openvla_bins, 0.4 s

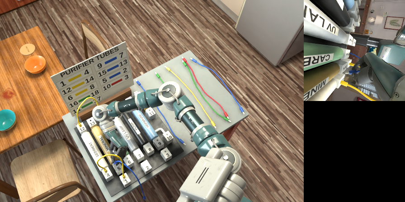R -161 265 1233, -25 96 9, 96 26 -14, 0, tips 9 40 122, 16 60 125, 7 45 62, -10 43 56, -22 42 51. Base. Camera 2092, -1 -50 -87

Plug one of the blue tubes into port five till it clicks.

128 128 128 128 128 128 0 130 128 128 128 128 128 128 128 128 128 128 128 128 128 128 128 128 128
